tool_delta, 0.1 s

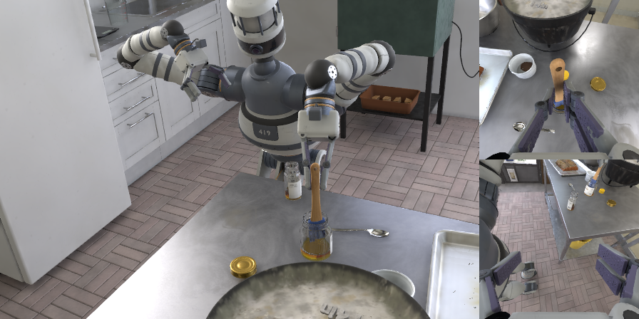R -132 589 1472, 49 68 -55, -68 -10 -73, 120. L 105 595 945, -14 77 -63, -97 1 22, 15. Camera 778, -5 49 87, 100 9 0

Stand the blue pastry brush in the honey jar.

R500500500500500500501 L489500511500500500497
